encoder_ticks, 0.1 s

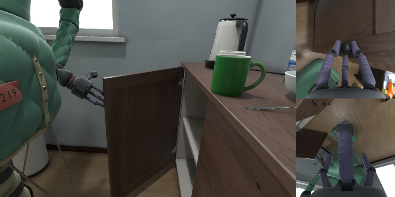R joints 1 -5 18 113 -24 56 13, 394 -252 1045, 0 0 -100, 0 -100 0, 102. L joints 89 54 35 115 -59 -72 -142, 237 345 658, 82 12 -55, 56 -3 83, 32. Torso joints 208. Camera 444 -308 931, -4 94 -35, 100 5 3
2062,1989,2256,3336,1771,2684,2196,102,3055,2668,2443,3351,1377,1227,427,32,208

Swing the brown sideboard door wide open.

2061,1990,2256,3336,1769,2684,2198,102,3157,2636,2374,3317,1214,1330,491,0,208
